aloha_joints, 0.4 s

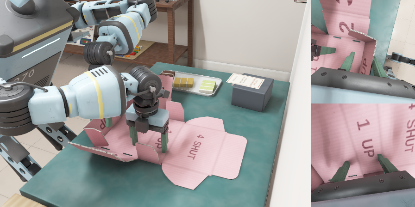R joints 123 17 -93 72 90 -86 -37, 608 -81 15, 0 0 -100, 100 4 0, 84. L joints 134 12 -100 107 86 -59 7, 447 -87 57, 12 -37 -92, -99 -3 -12, 50. Torso joints 277. Base. Camera 942 -665 583, -39 75 -54, 90 43 -5
[2.342, 0.216, -1.748, 1.875, 1.509, -1.023, 0.130, 0.45, 2.152, 0.291, -1.618, 1.263, 1.563, -1.506, -0.638, 0.76, 0.277, 0.000, 0.000, 0.000]

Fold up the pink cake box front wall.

[2.278, 0.233, -1.717, 1.803, 1.617, -1.008, 0.013, 0.00, 2.134, 0.291, -1.629, 1.264, 1.554, -1.490, -0.642, 0.77, 0.276, 0.000, 0.000, 0.000]
